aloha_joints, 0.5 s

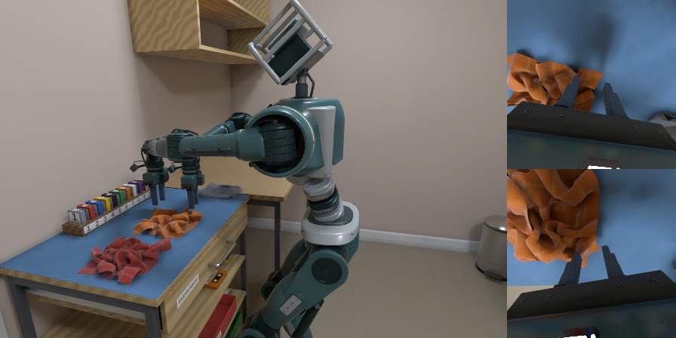R joints 86 16 -100 91 -93 77 65, 439 -11 856, -2 2 -100, 20 -98 -3, 38. L joints 85 -5 -100 36 95 -80 -136, 588 0 860, 0 1 -100, 4 -100 -1, 42. Torso joints 378. Base. Camera -139 973 1303, 31 -91 -27, -95 -31 -2
[1.475, -0.095, -1.754, 0.630, 1.653, -1.399, -2.371, 0.38, 1.495, 0.280, -1.754, 1.595, -1.630, 1.351, 1.126, 0.34, 0.378, 0.000, 0.000, 0.000]

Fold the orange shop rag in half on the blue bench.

[1.454, -0.111, -1.755, 0.606, 1.642, -1.383, -2.380, 0.38, 1.479, 0.282, -1.764, 1.594, -1.647, 1.334, 1.126, 0.34, 0.378, 0.000, 0.000, 0.000]
